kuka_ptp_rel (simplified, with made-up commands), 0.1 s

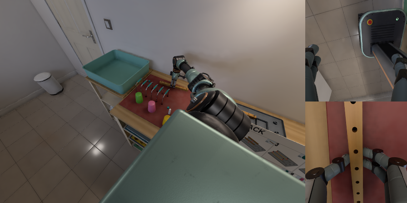R joints 22 58 45 52 -85 -143, 400 -715 889, 0 0 -100, -28 96 0, 17, tips 0 -17 145, 12 17 146, -12 17 146. L joints -50 14 133 12 -85 90, 146 259 788, -5 -3 -100, -16 -99 4, 126, tips 0 75 145, 12 -74 147, -12 -74 147. Torso joints 766. Base. Head -50 51. Camera 100 -61 1521, 40 -48 -78, -77 -64 0

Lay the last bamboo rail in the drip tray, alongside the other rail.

R: PTP_REL {A1 -1.10, A2 1.56, A3 2.47, A4 1.74, A5 -1.36, A6 1.39}
R: GRIP(2.4)
